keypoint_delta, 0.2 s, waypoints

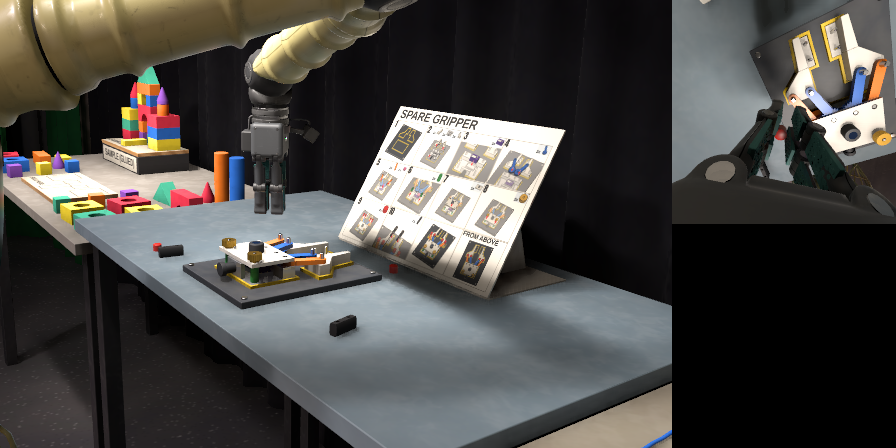R -112 299 1312, 0 100 2, -8 2 -100, 15. Base. Camera 408, 1 25 97, 100 -2 0

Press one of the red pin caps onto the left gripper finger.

R537508477499500483501499512 B500500500
